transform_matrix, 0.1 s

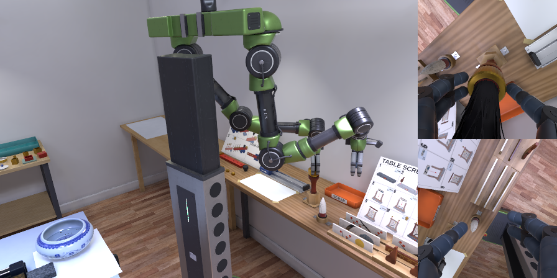R 329 -475 1114, 0 0 -100, -91 -41 0, 56, tips 0 -37 146, 12 36 146, -12 36 146. L 449 -213 988, -7 -5 -100, 78 62 -9, 53, tips 0 35 145, 12 -35 146, -12 -35 146. Base. Camera -896 -1037 1735, 61 72 -34, 74 -66 -9
right matrix: 0.407 -0.913 0.000 0.329 -0.913 -0.407 0.000 -0.475 0.000 0.000 -1.000 1.114; gripper: 0.056; thumb: 0.000 -0.037 0.146; index: 0.012 0.036 0.146; middle: -0.012 0.036 0.146
left matrix: -0.625 0.777 -0.071 0.449 0.781 0.623 -0.052 -0.213 0.003 -0.088 -0.996 0.988; gripper: 0.053; thumb: 0.000 0.035 0.145; index: 0.012 -0.035 0.146; middle: -0.012 -0.035 0.146
base: 0.000 0.000 0.000

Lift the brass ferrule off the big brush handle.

right matrix: 0.407 -0.913 0.001 0.329 -0.913 -0.407 0.000 -0.476 0.001 0.000 -1.000 1.114; thumb: 0.000 -0.037 0.145
left matrix: -0.387 0.919 -0.074 0.449 0.922 0.386 -0.029 -0.213 0.002 -0.080 -0.997 0.988; gripper: 0.036; thumb: 0.000 0.021 0.143; index: 0.012 -0.025 0.145; middle: -0.012 -0.024 0.145
